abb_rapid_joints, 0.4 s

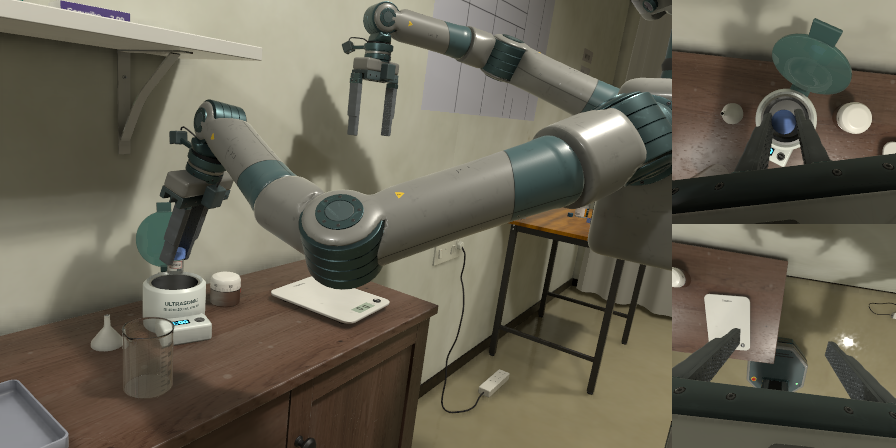R joints 113 4 -96 63 -68 97 -121, 670 32 373, 0 0 -100, 0 -100 0, 128. L joints 51 53 -30 84 53 -94 27, 705 548 136, 33 9 -94, 26 -97 0, 32. Torso joints 702. Camera -71 1059 428, 61 -76 -23, -76 -64 9
T_ROB_R: MoveAbsJ [113.0,4.4,-95.9,63.1,-67.8,96.7,-121.0], vmax, fine, tool0;
T_ROB_R: g_MoveTo 128.0;
T_ROB_L: MoveAbsJ [50.9,52.7,-30.0,84.3,52.9,-94.5,26.8], vmax, fine, tool0;
T_ROB_L: g_MoveTo 32.1;
Set_torso [702.4];

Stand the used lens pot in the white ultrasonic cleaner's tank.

T_ROB_R: MoveAbsJ [113.0,4.3,-95.9,63.1,-67.8,96.7,-121.0], vmax, fine, tool0;
T_ROB_L: MoveAbsJ [47.6,52.2,-30.1,83.3,51.7,-90.6,26.6], vmax, fine, tool0;
T_ROB_L: g_MoveTo 0.3;
